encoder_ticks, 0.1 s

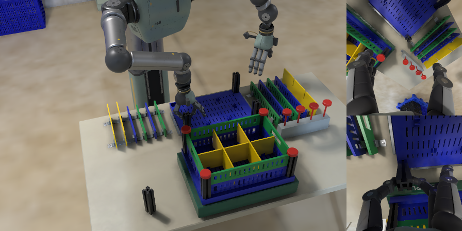R joints 88 32 -110 116 -69 -12 101, 426 -116 160, 2 4 -100, 34 94 5, 23, tips 0 -21 144, 23 87 142, 0 19 145, -23 79 145. L joints 127 26 -127 92 -71 32 80, 577 199 399, 0 2 -100, -34 94 2, 126, tips 0 76 145, 23 -74 147, 0 -74 147, -23 -74 147. Torso joints 869. Base. Camera 1530 -889 1314, -64 41 -65, 57 82 -6
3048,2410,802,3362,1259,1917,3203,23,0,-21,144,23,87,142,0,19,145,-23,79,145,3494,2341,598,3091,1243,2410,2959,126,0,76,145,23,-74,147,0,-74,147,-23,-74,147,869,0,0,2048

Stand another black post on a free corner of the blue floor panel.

3049,2409,803,3361,1258,1919,3202,7,0,-8,140,23,89,140,0,-1,138,-23,79,145,3494,2341,598,3090,1242,2410,2958,126,0,76,145,23,-74,147,0,-74,147,-23,-74,147,869,0,0,2048
